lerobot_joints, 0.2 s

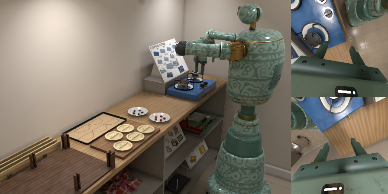R joints 78 50 -71 100 123 -122 10, 473 -273 1072, 0 0 -100, 98 -19 0, 69. L joints 95 32 -94 122 122 -105 4, 355 94 1075, 0 0 -100, -87 49 0, 68. Torso joints 415. Base. Camera -691 1955 1706, 60 -71 -37, -77 -64 0
{"right_j1.pos": 77.6, "right_j2.pos": 50.2, "right_j3.pos": -70.6, "right_j4.pos": 100.0, "right_j5.pos": 123.2, "right_j6.pos": -122.1, "right_j7.pos": 10.4, "right_grip.pos": 63, "left_j1.pos": 95.2, "left_j2.pos": 31.7, "left_j3.pos": -93.7, "left_j4.pos": 121.8, "left_j5.pos": 122.3, "left_j6.pos": -105.1, "left_j7.pos": 4.1, "left_grip.pos": 62, "t1.pos": 414.7, "forward.pos": 0.0, "left.pos": 0.0, "turn_left.pos": 0.0}

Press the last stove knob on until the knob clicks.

{"right_j1.pos": 77.6, "right_j2.pos": 50.2, "right_j3.pos": -70.6, "right_j4.pos": 100.1, "right_j5.pos": 123.2, "right_j6.pos": -122.1, "right_j7.pos": 10.5, "right_grip.pos": 63, "left_j1.pos": 98.1, "left_j2.pos": 38.8, "left_j3.pos": -97.0, "left_j4.pos": 126.6, "left_j5.pos": 121.5, "left_j6.pos": -102.1, "left_j7.pos": 19.3, "left_grip.pos": 63, "t1.pos": 414.6, "forward.pos": 0.0, "left.pos": 0.0, "turn_left.pos": 0.0}
